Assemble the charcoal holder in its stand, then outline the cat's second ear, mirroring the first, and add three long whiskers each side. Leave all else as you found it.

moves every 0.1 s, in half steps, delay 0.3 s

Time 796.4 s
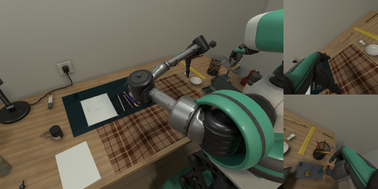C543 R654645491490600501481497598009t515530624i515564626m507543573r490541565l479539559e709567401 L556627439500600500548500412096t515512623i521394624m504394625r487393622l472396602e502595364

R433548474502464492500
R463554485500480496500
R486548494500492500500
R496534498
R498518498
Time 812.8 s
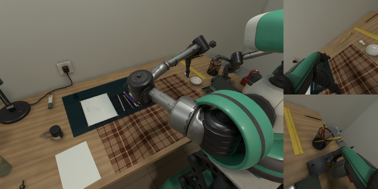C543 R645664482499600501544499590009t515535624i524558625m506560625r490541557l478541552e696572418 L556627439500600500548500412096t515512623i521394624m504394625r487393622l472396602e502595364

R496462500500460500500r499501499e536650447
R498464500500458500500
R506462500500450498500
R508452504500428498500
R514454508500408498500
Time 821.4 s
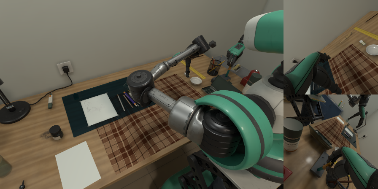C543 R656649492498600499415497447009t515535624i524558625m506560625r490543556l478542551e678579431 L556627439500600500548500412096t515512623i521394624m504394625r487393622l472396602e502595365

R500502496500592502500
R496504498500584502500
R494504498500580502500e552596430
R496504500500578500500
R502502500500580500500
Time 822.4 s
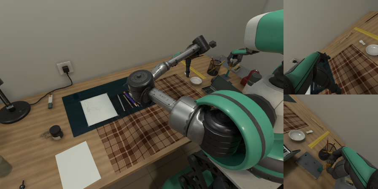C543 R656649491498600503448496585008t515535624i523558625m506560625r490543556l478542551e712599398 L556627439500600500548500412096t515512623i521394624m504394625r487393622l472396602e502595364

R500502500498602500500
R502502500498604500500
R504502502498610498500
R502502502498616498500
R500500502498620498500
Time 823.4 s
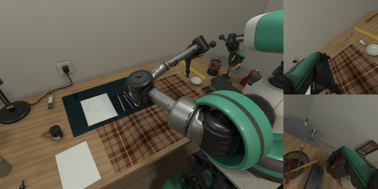C543 R656649492502600502598498521008t514535624i523558625m506560625r490543556l478542551e684567425 L556627439500600500548500412096t515512623i521394624m504394625r487393622l472396602e502595365

R498500500498598502500e435534524
R500502500498572502500t503521492i498491497m499486494
R500500500500540502500t501509498i499496499m500494498
Rt500499500i500501500m500501500
R500500500500502500500t500499500
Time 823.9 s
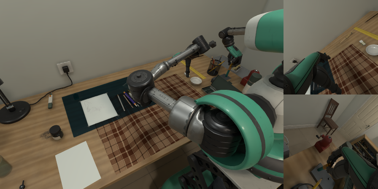C543 R656649492501600499572498430009t515535624i523558625m506560625r490543556l478542551e663573435 L556627439500600500548500412096t515512623i521394624m504394625r487393622l472396602e502595364

R500502500t500499500i500502500m500502500
Rt500499500i500502500m500502500
Rt500497500i500503500m500503500
Ri500503500m500503500
Rm500502500
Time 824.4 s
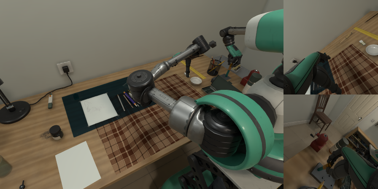C543 R656649492501600498563498422013t514532624i523560625m506562625r490543556l478542551e660576436 L556627439500600500548500412096t515512623i521394624m504394625r487393622l472396602e502595364

Rr500498503l500500502
R500498500500498500500t501498500i500502500m500501500r500498506l501498505
R502498500502478502500t501495500i500505500m500504500r500499505l500499503
R502496500506452502500r500500503l501498505
R502496498504422502500r500500502l501499504
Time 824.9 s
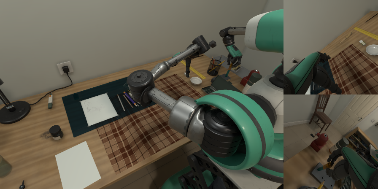C543 R656649492501600498563498422019t514530624i523563625m506565625r490541557l478542552e660576436 L556627439500600500548500412096t515512623i521394624m504394625r487393622l472396602e502595364

R500498498502398500500r500500502
R500498500500386500500r500500502l500500502
R498498500500384500500r500500502
R498500498500384498500r500500502l500500501e574472455
R498500496502384498500r500500502
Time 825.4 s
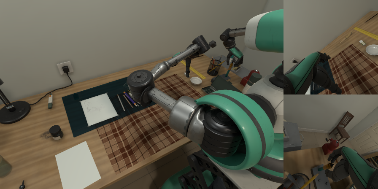C543 R656649492499600501597501474028t515525624i523568625m506569625r490541563l479539558e668567432 L556627439500600500548500412096t515512623i521394624m504394625r487393622l472396602e502595364

R498500496500384500500
R500498498500384500500
R502500498500392500500e598548429
R500502496502402500500e570532438
R500500498502412500500e536494453
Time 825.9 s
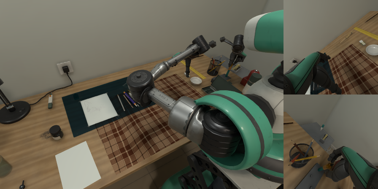C543 R655649492499600501570500572028t515525624i523568625m506569625r490541565l478539560e690562420 L556627439500600500548500412096t515512623i521394624m504394625r487393622l472396602e502595365

R502498498502422498500
R504498500500430498500
R504498500500434500500
R504498500500438500500
R506498502502440500500e522538489
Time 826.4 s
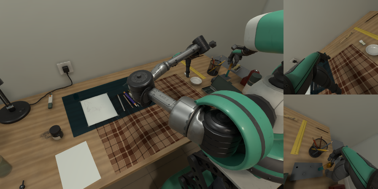C543 R655649491499600501495499600028t515525624i523568625m506569625r490541566l478539560e705566406 L556627439500600500548500412096t515512623i521394624m504394625r487393622l472396602e502595364

R504500502500440500500
R500502500500440500500
R498502498500432498500
R496500498500420498500
R496498498500410500500
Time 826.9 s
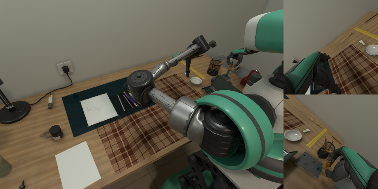C543 R656649492499600500443499582028t515525624i523568625m506569625r490541566l478539560e708570403 L556627439500600500548500412096t515512623i521394624m504394625r487393622l472396602e502595364

R498500500500398500500e458624550
R502502500500388500500
R500502500500382498500
R500500500500386496500
R498496500500410496500
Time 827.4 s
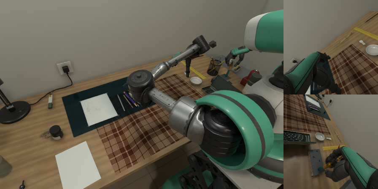C543 R656649491499600500402499518028t515525624i523568625m506569625r490541566l478539560e706594409 L556627439500600500548500412096t515512623i521394624m504394625r487393622l472396602e502595364

R500496498500436496500
R504498498500450496500
R504500500500454498500e453476530
R500502502500454498500t500502500i500498500m500497500e459462527
R500502502500454498500t500507500i500493500m500495500e463452523
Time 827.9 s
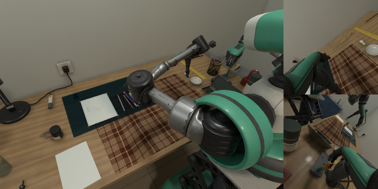C543 R655649491499600500419499441028t515525624i523568625m506569625r490541566l478539560e682605427 L556627439500600500548500412096t515512623i521394624m504394625r487393622l472396602e502595365

R502500500500454498500t500510500i500491500m500495500e463454521
R504498500500454498500t500503500i500496500m500495500e459458517
R504500500500454498500t500503500i500496500m500495500e456466514
R502500500500454498500i500498499m500498499e458472511
R502500500500452498500t501509498i500495499m500497498r500500498l501500498e464476509
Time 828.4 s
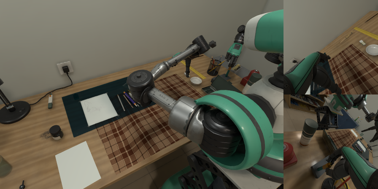C543 R655649492499600500451500413016t515532624i523562625m506564625r490541566l478539560e671596433 L556627439500600500548500412096t515512623i521394624m504394625r487393622l472396602e502595364

R502500500500450498500t501513496i499494498m500496497r500500497
R502500498500466500500l501500497
R502500498498486500500t501513495i498492497m500495498r500500497
Rt501515495i498490497m500494498r500500497l501500498
R500500498500500498500t501516495l500500498
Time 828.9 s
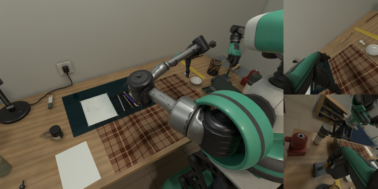C543 R655649492500600501491501400011t516534624i524561625m506560624r490541563l479539558e662589436 L556627439500600500548500412096t515512623i521394624m504394625r487393622l472396602e502595365

Ri499489497m500494498r500500497l500500498
Rt501517494l500500498
R502500500500502500500
R502500500500524500500t501516494i498491496r500501497l500501498
R500500500500550500500
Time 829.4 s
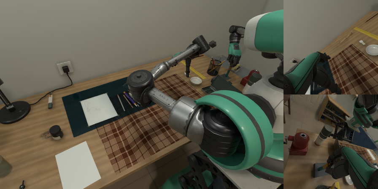C543 R655649492500600500494500400010t516534624i524560625m506559624r490540560l479540555e661589436 L556627439500600500548500412096t515512623i521394624m504394625r487393622l472396602e502595365

R502502500502580500500t501515495l500501498e554492488
R502502500502604502500t501517494i498490497m499493497r500501499
R504500498500616502500t502520492i497489496m499492496l500501499
R504500498500618502500t502523491i497488496m499490496r500502499e632484433
R502500498500618502500t502524490i497487495
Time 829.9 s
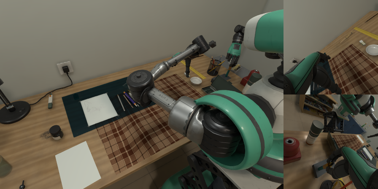C543 R656649492501600501453501412010t515535624i524559625m506559624r490541557l478541552e666589435 L556627439500600500548500412096t515512623i521394624m504394625r487393622l472396602e502595364

R500500498500620502500
R500502498502620502500
R500502498502616502500
R500500498502606502500t502522491
R498500498502596502500
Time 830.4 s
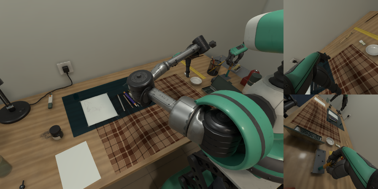C543 R656649492501600499400501498009t515535623i524559625m505559624r490543556l478542551e697586419 L556627439500600500548500412096t515512623i521394624m504394625r487393622l472396602e502595364

R498502498502588502500t502520492i498488496m501491496
R498500498502586500500
R498500500500584500500e507506482
R498502500500586500500t502519493
R500502500500590500500t502517493i497489495m500492496
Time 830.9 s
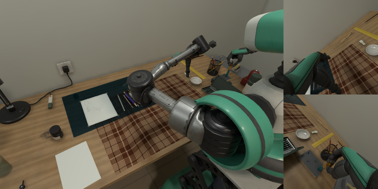C543 R656649492499600501436499577009t515535623i524559625m506559624r490543556l478542551e711588401 L556627439500600500548500412096t515512623i521394624m504394625r487393622l472396602e502595364

R500500500500596500500t502516494i497490496
R500502500500604500500m499493497
R500500502500612500500t502520493i498489496m499492497e454488570
R500500502500618500500t502522491i498488495m499491496
R500500502498620500500t502523491i498487495e423476587
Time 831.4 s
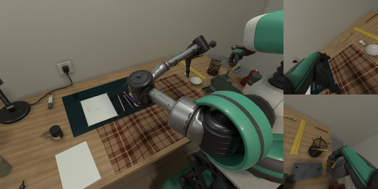C543 R656649492499600501512499599009t515535624i524559625m506559624r490543556l478542551e711588402 L556627439500600500548500412096t515512623i521394624m504394625r487393622l472396602e502595365

R500502500498620500500t502523491i497486495m500489495
R502500500498620498500
R500500500496618498500
R500500500496618500500t502522491i497487495m500490496
R500500498498618500500t502521492i497488495m500491496e419510543
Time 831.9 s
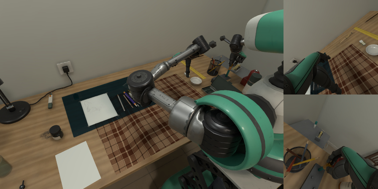C543 R656649492498600503592500539008t515535624i524558625m505559624r490543556l478542551e696584420 L556627439500600500548500412096t515512623i521394624m504394625r487393622l472396602e502595364

R500500498498616500500t502520493i497489496m500492497
R498500498500596500500t502519494e441508524
R498500498500570500500t501515495i498491497m500494497
R500500500500538500500t500506498i500496499m500498499e476496507
Rt500500499i501500500m500501500
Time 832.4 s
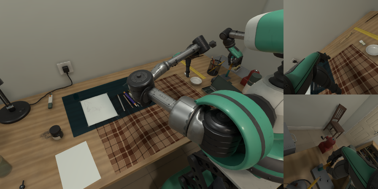C543 R656649492500600501580501440009t515535624i523559625m506559624r490543556l478542551e675587433 L556627439500600500548500412096t515512623i521394624m504394625r487393622l472396602e502595364

Rt500499500i500501500
R500500500500500500500t500499500i500502500m500502500
Rt500498500i499502500m500502500
Rt500498500i500503500m500503500
Rt500498500m500503500
Ri500503500m500501500r500499502l500500501
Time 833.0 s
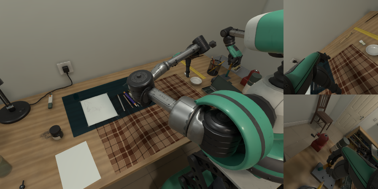C543 R655649492500600501564501423014t515532624i524561626m506561624r490543556l478542551e669586435 L556627439500600500548500412096t515512623i521394624m504394625r487393622l472396602e502595364

Rt500499500m500501500r500498504
R502498500500496500500t500497501i500503500m500502501r500497505l501498505
R502500500500476500500t500495501i500505500m501505501r500499506l500499503
R500500500500450500500i500504500l501498506
R500498498500420500500r500500502
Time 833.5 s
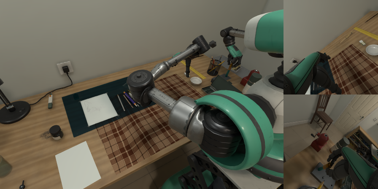C543 R655649492500600501564501423019t515530624i524564626m506564624r490542558l478541552e669587435 L556627439500600500548500412096t515512623i521394624m504394625r487393622l472396602e502595364

R500498500500398500500r500500502l501499504
R500498498500386500500r500500502e573482465
R498500498500384500500
R498500498500384500500r500500502
R498500498500384500500
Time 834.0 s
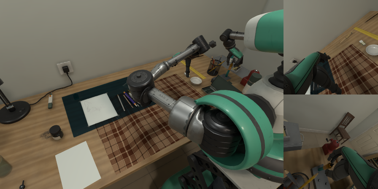C543 R656649492500600502597501476028t514525625i524569626m507568625r490541564l479539559e678584431 L556627439500600500548500412096t515512623i521394624m504394625r487393622l472396602e502595364

R500500496500382500500
R500500496500382500500
R500498498500382500500
R500498498502384500500
R502500498502392500500
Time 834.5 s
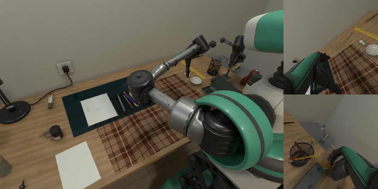C543 R655649492499600501568500573028t514525625i524569626m507568625r490541566l479539560e699585417 L556627439500600500548500412096t515512623i521394624m504394625r487393622l472396602e502595365

R502500500500400502500
R502500502500408502500
R502498502500414502500
R504500500500416502500
R502498502500416502500
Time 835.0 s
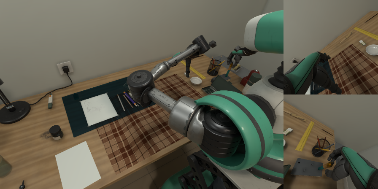C543 R655649491500600501477499597028t514525625i524569626m507568625r490541566l479539560e712589400 L556627439500600500548500412096t515512623i521394624m504394625r487393622l472396602e502595365

R502498502500414500500
R500498502500412500500
R500500502498402500500e454482568
R500500502498390500500
R500496502500382500500e411474591
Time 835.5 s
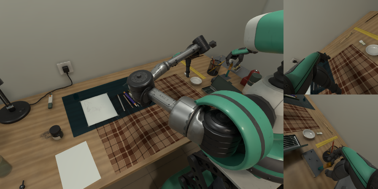C543 R656649491500600501416500554028t514525625i524569626m507568625r490541566l479539560e711588403 L556627439500600500548500412096t515512623i521394624m504394625r487393622l472396602e502595365

R500502500500380500500
R500494504502382500500
R498500500500382498500t501504500i500497500m500497500
R498500498498382496500t501507500i500494500m500495500
R498502498498384496500m500495500
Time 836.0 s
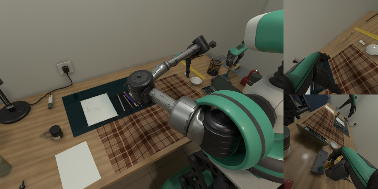C543 R656649492499600501409500458028t514525625i524569626m507568625r490541566l479539560e692584423 L556627439500600500548500412096t515512623i521394624m504394625r487393622l472396602e502595364

R498500498498404496500t500506500i500494500m500494500
R500500498498428496500t500502500i500497500m500497500
R502500498500460498500t500508498i499496499m500496499r500500499l500500499
R502500500500484498500t501518494i498492497m499493497r500500497l500500498e490492500
Rt502525490i498488496m499489495l501500497
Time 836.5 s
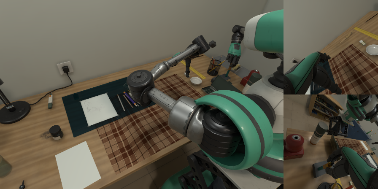C543 R655649492499600500482500402015t515532625i524562626m507562626r490541566l479539560e663589436 L556627439500600500548500412096t515512623i521394624m504394625r487393622l472396602e502595364

R500500500t502522491m499490495r500500497
Rm500489495r500500497l501501497
Rt501519493
Rm500490496r500500497l500500498
Rt501518493r500500497l500500498
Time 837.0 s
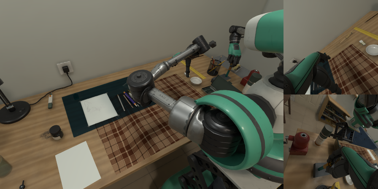C543 R656649492500600500494500400009t516536624i524560625m506561625r490541563l479539557e660588437 L556627439500600500548500412096t515512623i521394624m504394625r487393622l472396602e502595364

R500500500500502500500t501516494i498491497m499492497l500500498
R500500500500520500500t501515495i498492497r499501497l500501498
R500500498500546500500t501514495m500493497l500501498
R502500498502576500500
R502502500502600500500r500501499l500501499
R502500500502612502500t501515495r500501499e617478458
